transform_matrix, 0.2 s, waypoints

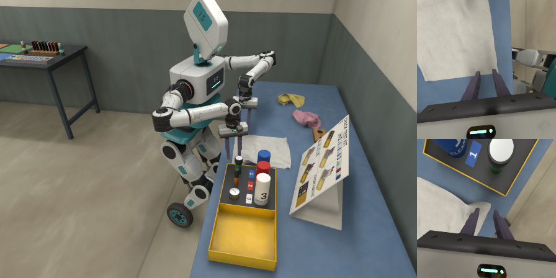R 400 -304 52, 7 -1 -100, -81 -58 -5, 42. L 348 -60 62, 2 -5 -100, -95 -31 -1, 35. Base. Camera 813 -1298 888, -40 72 -57, 88 48 -1
right matrix: 0.581 -0.811 0.065 0.400 -0.813 -0.583 -0.006 -0.304 0.043 -0.050 -0.998 0.052; gripper: 0.042
left matrix: 0.308 -0.951 0.024 0.348 -0.950 -0.309 -0.055 -0.060 0.059 -0.006 -0.998 0.062; gripper: 0.035
base: 0.000 0.000 0.000

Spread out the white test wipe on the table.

right matrix: 0.471 -0.881 0.036 0.402 -0.882 -0.471 0.006 -0.306 0.012 -0.034 -0.999 0.053; gripper: 0.038
left matrix: 0.300 -0.954 0.018 0.325 -0.952 -0.301 -0.052 -0.067 0.055 -0.001 -0.998 0.059
